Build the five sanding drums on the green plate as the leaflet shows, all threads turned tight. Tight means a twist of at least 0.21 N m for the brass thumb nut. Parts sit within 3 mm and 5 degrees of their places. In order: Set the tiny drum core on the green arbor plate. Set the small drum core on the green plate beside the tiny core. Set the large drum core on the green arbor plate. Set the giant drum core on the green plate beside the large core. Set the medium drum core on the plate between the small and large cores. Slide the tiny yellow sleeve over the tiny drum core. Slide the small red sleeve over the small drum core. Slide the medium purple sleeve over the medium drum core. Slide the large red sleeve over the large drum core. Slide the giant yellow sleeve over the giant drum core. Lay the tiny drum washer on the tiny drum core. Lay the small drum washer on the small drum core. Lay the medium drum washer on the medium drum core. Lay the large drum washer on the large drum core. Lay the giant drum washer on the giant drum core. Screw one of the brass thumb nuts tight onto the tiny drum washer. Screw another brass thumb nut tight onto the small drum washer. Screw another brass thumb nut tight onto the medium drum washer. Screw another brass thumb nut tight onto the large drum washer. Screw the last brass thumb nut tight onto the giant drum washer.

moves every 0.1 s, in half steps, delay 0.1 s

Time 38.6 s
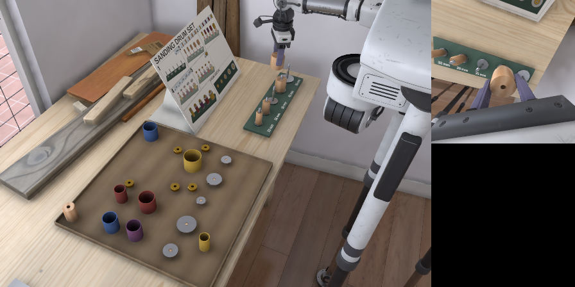C544 R564703571500600499493501600048e631637512

R561528565
R535528540
R512518517
R502506504
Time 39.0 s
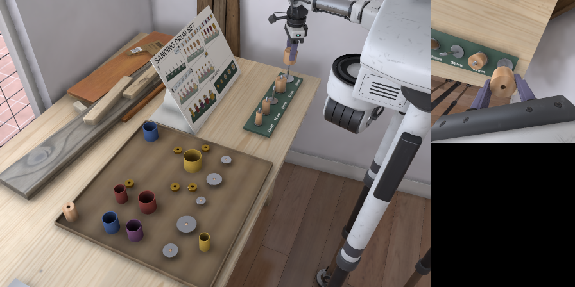C544 R575707582500600499493501600048e631640513

hold
hold
R498504499
R497508500
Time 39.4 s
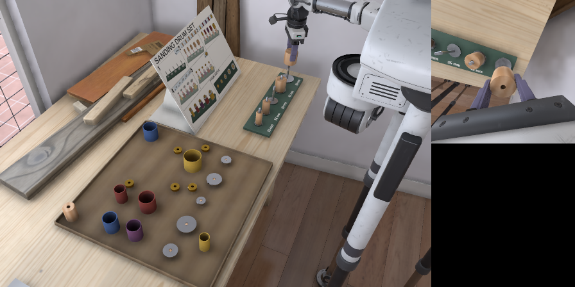C544 R575708583501600500493500600048e631641513

R497512500
R498518499
R501532498
R500546500
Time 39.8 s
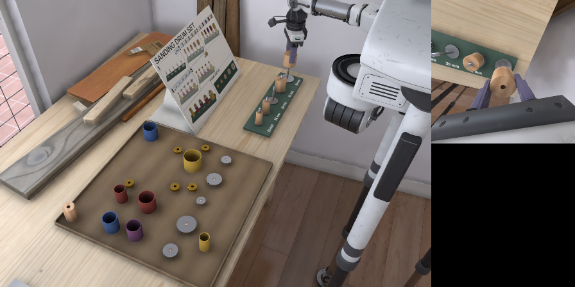C544 R575713583501600500493500600048e631643513

R500558500
R498562499
R500554500
R500538500
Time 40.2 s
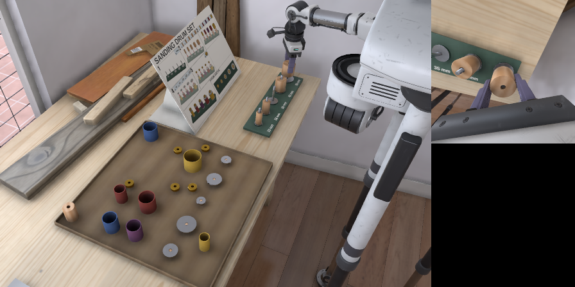C544 R575724583501600500493500600048e630649514

R500522500
hold
hold
R500502500500500500514
hold
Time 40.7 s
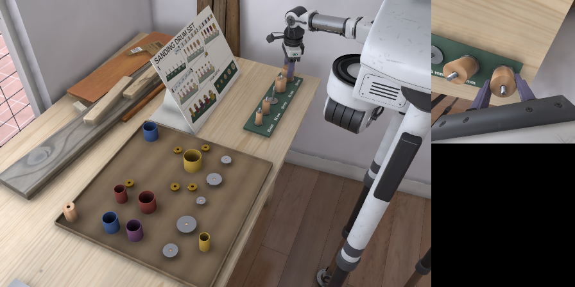C544 R575727583501600500493500600048e630650514

hold
hold
hold
hold
R500484500
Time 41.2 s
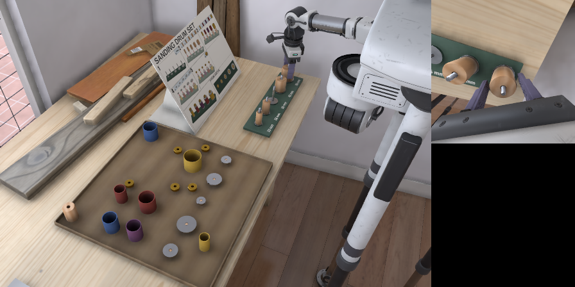C544 R575727583501600500493500600062e630650514

R500460500
R491430493e504468495
R478408480e505458494
R454410459500502500487
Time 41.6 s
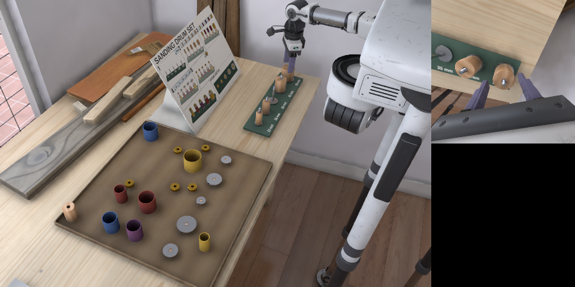C544 R573715581501600500493500600062e631645513

R425430436500504500500
R405460417500504500500
R397474411500506500500
R398482410497506500500
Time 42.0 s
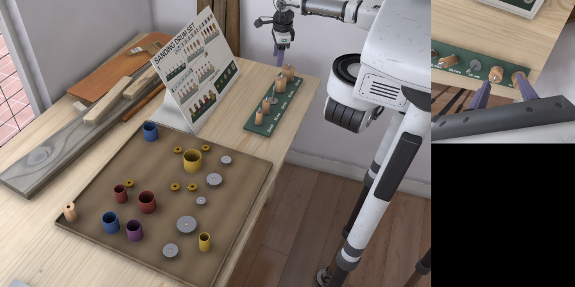C544 R555704566501600501496499600049e628637514

R396486408497506500500
R396490408499506502500
R395494410500508500500
R395496410500508500500
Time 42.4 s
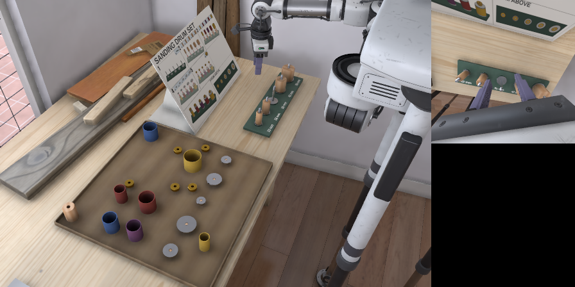C544 R534702548501600500501500600049e619633518

R395500410500508500500
R396502408499508502500
R396502408499510502500
R396502408499510502500
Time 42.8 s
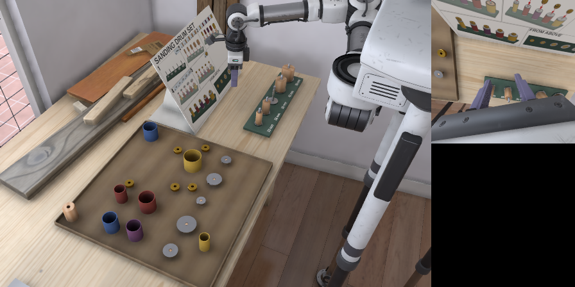C544 R513702529501600501507499600049e602632524

R396504408500510500500
R395506410500508500500
R395508410500508500500
R397508411499510502500e383512497
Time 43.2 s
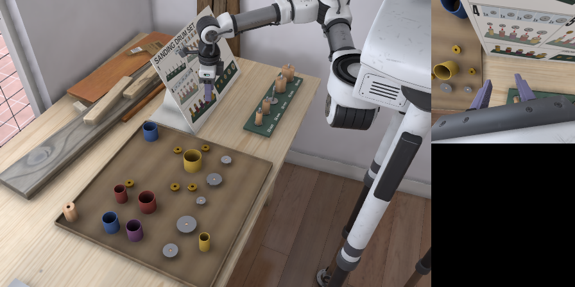C544 R491703511501600501513499599049e579631526

R398508410499510502500
R398510410499508502500
R396512408500508500500
R395514410500510500500
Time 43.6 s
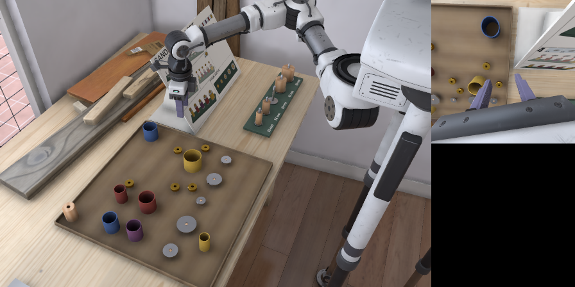C544 R473705495501600500519500598049e561633523

R395514410500510500500
R397514411499508502500
R397514411500506503500
R397516411500508503500
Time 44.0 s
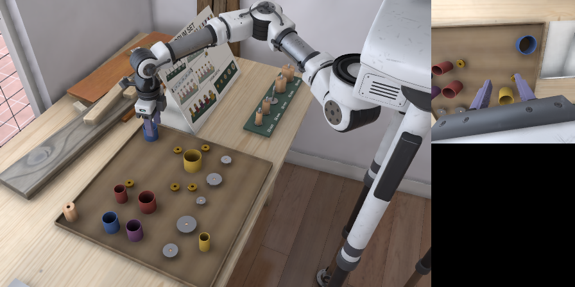C544 R449708474501600500526500597049e530637510

R397520411502508501500
R397522411500506500500
R397524411499506502500
R399528415500506503500
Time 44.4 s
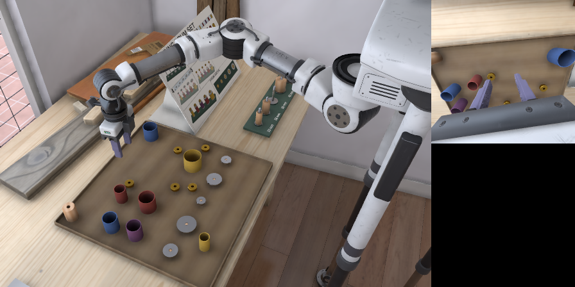C544 R428712456501600500531500595049e510642491

R403532419
R419534434502502501500
R443532455
R469524478
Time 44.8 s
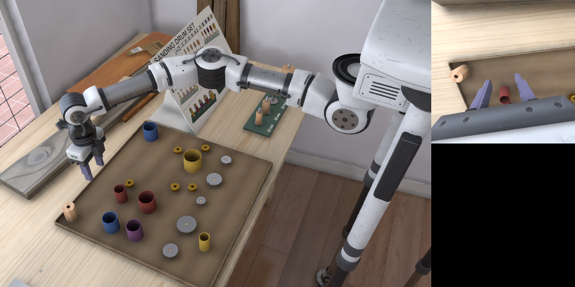C544 R412719442501600500533499594049e497649469

hold
hold
hold
hold
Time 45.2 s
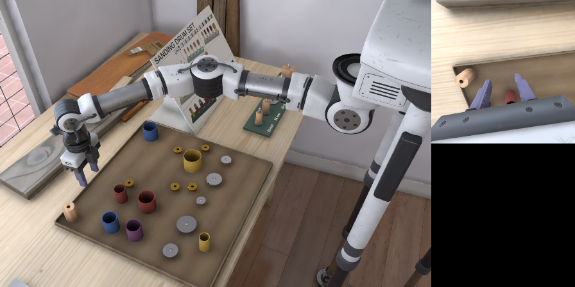C544 R411720441500600501533499594049e496651466

hold
R499502502500502500500
hold
hold
hold
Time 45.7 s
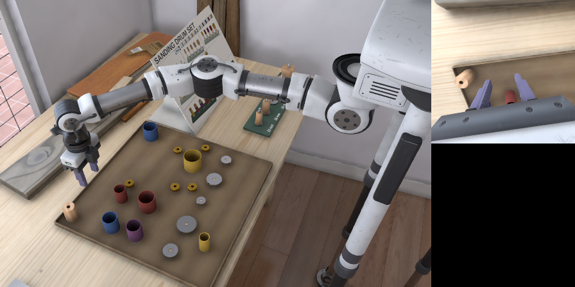C544 R411720441500600501534499594049e496651466

B500501500
B500505500
B499513500
R500500500 B499523500
B498531500
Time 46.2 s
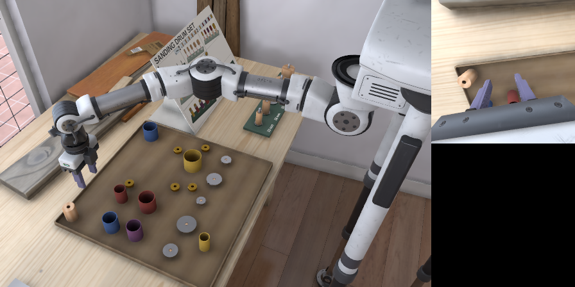C544 R409720437500600500534500594049e494651462

B498536499
B497537499
B498535499
B498529500
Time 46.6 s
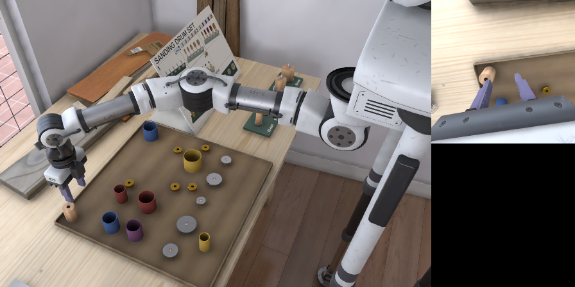C544 R403720424500600501534499594049e489651449

B499521500
B499511500
hold
hold
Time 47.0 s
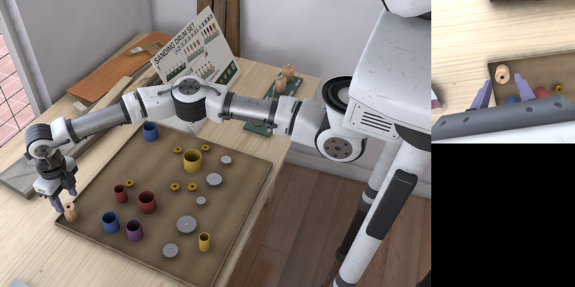C544 R400720418500600501534499594049e486651444

hold
hold
hold
hold
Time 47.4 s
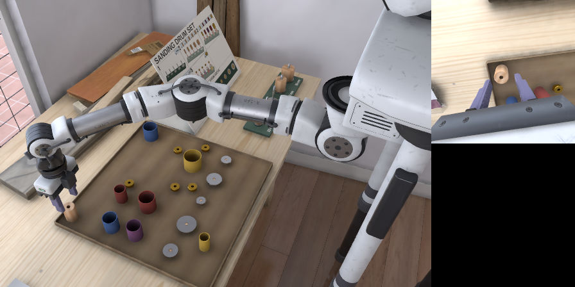C544 R401720419500600501534499594049e486651444

R500504500
R500520497
R497538495
R497548495
R498544499500502500491
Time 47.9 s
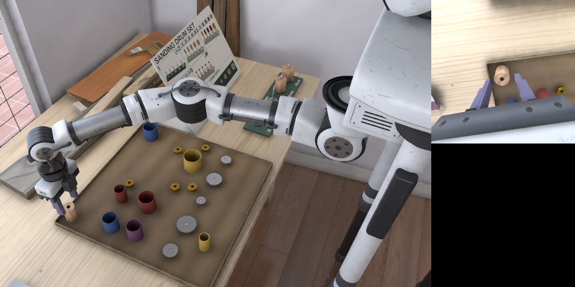C544 R400725418500600500534499594049e486654442

R502530501
R500512500500500500460
R500502500500500500460
R501500498500500500490
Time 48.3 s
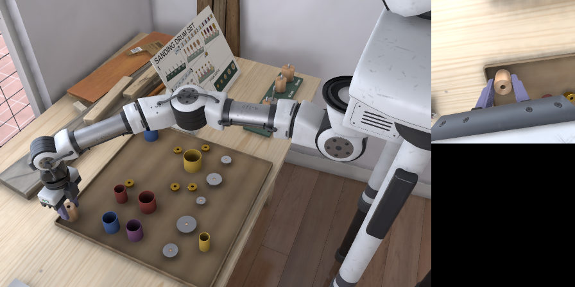C544 R400730418501600501534499594034e486656442

R500500500500500500490
R500496500500500500490
R503474502
R513450510
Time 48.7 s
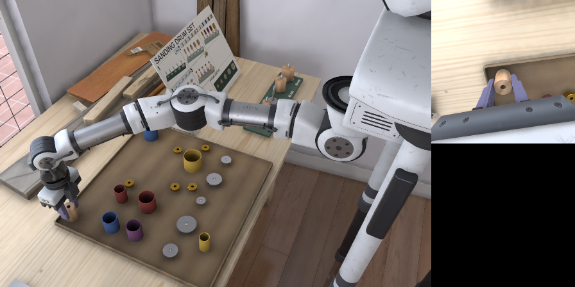C544 R400730418501600501534499594033e486655442

R541432535
R571430561
R595438580
R604450584
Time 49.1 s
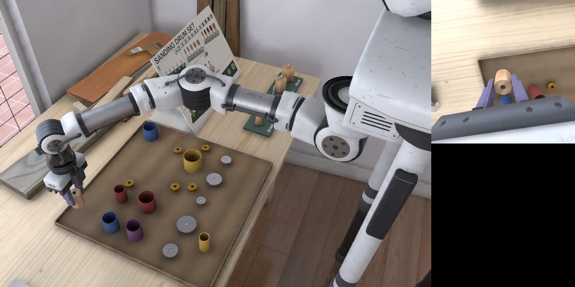C544 R410717426500600501535499594033e495645462

R607460587
R608468590
R609472591
R609476591
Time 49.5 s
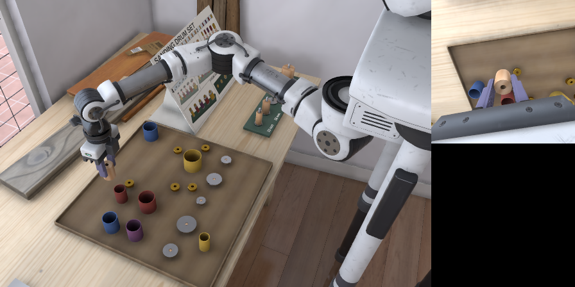C544 R431709444500600501535499594033e515637484

R609478591
R611482592
R611484592
R611486592
